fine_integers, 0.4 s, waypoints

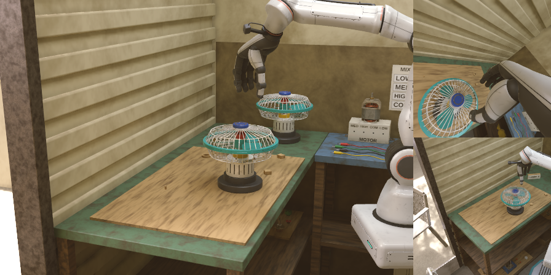R 510 -201 1181, 1 -1 -100, 45 -89 1, 90, tips 22 10 177, 30 122 178, 5 122 178, -18 123 173, -39 126 155. Camera 665 1515 1490, -1 -96 -26, -100 1 0
51006,-20053,118104,30477,7266,58,9042,2152,1010,17698,3016,12200,17822,537,12163,17792,-1772,12274,17281,-3931,12594,15525

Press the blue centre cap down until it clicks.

50268,-19771,118097,30535,7291,-60,8970,2152,1112,17697,3012,12220,17821,532,12184,17795,-1769,12295,17282,-3921,12590,15526
